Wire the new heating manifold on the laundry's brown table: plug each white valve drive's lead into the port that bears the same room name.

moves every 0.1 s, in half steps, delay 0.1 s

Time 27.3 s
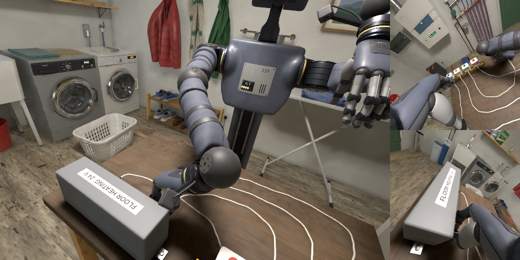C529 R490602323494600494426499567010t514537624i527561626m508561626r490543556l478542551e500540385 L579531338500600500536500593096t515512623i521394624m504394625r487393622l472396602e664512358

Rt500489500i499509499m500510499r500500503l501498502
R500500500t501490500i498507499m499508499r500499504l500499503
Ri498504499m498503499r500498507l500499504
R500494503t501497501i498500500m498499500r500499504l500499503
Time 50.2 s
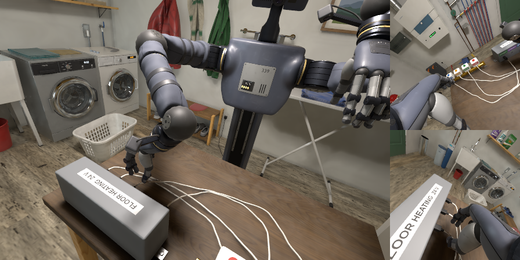C529 R470594345494600493420500560033t515523624i524571625m506571625r490540566l478540559e466520401 L579531338500600500536500593096t515512623i521394624m504394625r487393622l472396602e664512358

R537466569496488502500t500492500i500507500m500507500e470458538
R531466560497486500500t500496500i500504500m500504500
R523474544497488500500t500493500i500507500m500507500
R513484527497492500500
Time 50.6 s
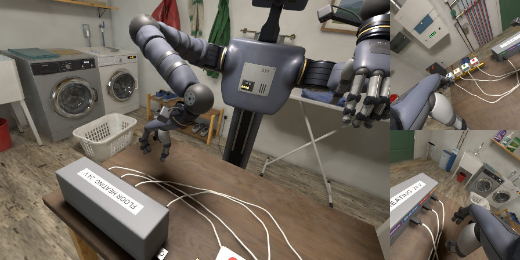C529 R478587359494599488415501552046t515516624i524577625m506578625r490540566l478540559e459511409 L579531338500600500536500593096t515512623i521394624m504394625r487393622l472396602e664512358

R506494512
hold
hold
hold
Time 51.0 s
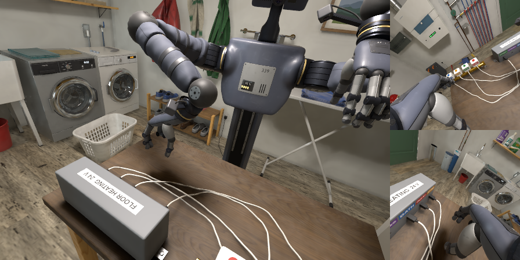C529 R479585362494599487413501550055t515512624i524581625m506582625r490540566l478540559e458509411 L579531338500600500536500593096t515512623i521394624m504394625r487393622l472396602e664512358

R481504499502502501500t500502500
R458510497502504501500t500505500i500496500m500496500
R437518494501506498500i500495500m500495500
R423522494501510498500t500505500i500495500m500495500
